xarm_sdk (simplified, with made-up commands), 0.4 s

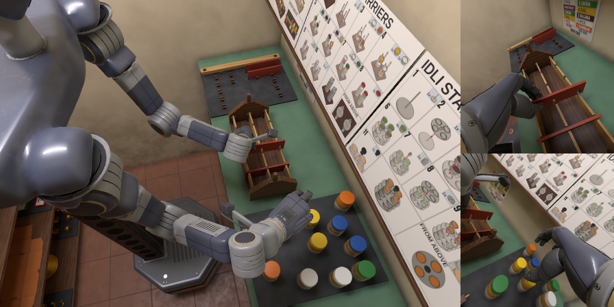R 479 -265 242, 32 20 -93, 80 48 37, 71, tips 15 4 125, 23 90 126, 6 90 125, -10 40 66, -21 39 60. L 453 28 122, 29 0 -96, -1 -100 0, 1, tips 15 -39 124, 23 -55 125, 6 -56 125, -10 -42 56, -22 -42 51. Base. Camera 308 -485 944, 6 52 -85, 97 -22 -6
right.set_servo_cartesian([479.2, -265.3, 241.9, 158.1, -0.3, 121.1])
right.set_gripper_position(628)
right.move_thumb(15.1, 3.9, 124.8)
right.move_index(23.4, 89.9, 125.6)
right.move_middle(6.2, 89.7, 125.2)
right.move_ring(-9.9, 40.0, 65.8)
right.move_little(-21.1, 39.1, 59.5)
left.set_servo_cartesian([452.6, 28.3, 121.6, -179.9, -16.6, -0.5])
left.set_gripper_position(11)
left.move_thumb(14.8, -39.4, 123.8)
left.move_index(23.4, -55.3, 125.4)
left.move_middle(5.6, -55.9, 124.6)
left.move_ring(-10.1, -42.2, 56.1)
left.move_little(-22.0, -41.8, 50.8)
base.move(0.0, 0.0, 0.0)

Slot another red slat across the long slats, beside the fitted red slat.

right.set_servo_cartesian([479.1, -265.2, 242.0, 158.1, -0.2, 121.1])
right.set_gripper_position(633)
right.move_thumb(15.3, 3.1, 124.7)
right.move_index(23.4, 89.7, 125.6)
right.move_middle(6.4, 90.1, 125.2)
right.move_ring(-10.7, 40.1, 66.1)
right.move_little(-21.4, 39.1, 59.2)
left.set_servo_cartesian([453.0, 28.2, 114.6, -178.8, -18.2, -0.1])
left.set_gripper_position(0)
left.move_thumb(16.0, -52.7, 119.0)
left.move_index(21.9, -47.5, 122.5)
left.move_middle(5.4, -50.2, 121.9)
left.move_ring(-10.2, -42.8, 56.1)
left.move_little(-21.6, -41.8, 50.7)
base.move(0.1, 0.0, 0.0)
